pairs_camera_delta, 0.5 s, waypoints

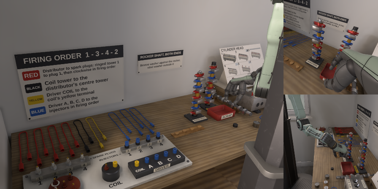R 503 28 1311, -31 92 22, -54 -36 76, 22, tips 19 28 149, 20 85 151, 8 52 90, -13 48 80. Base. Camera 1501, 2 -91 -41

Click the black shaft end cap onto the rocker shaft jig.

position x=+58 y=+86 z=+7 rotation rx=+0.3 ry=-1.7 rz=-1.4 grip=-1 thumb thumb_x=+0 thumb_y=+0 thumb_z=+0 index index_x=-1 index_y=+0 index_z=+0 middle middle_x=+0 middle_y=+1 middle_z=+0 ring ring_x=+0 ring_y=+0 ring_z=+0 | base forward=+0 left=+0 turn_left=+0.0
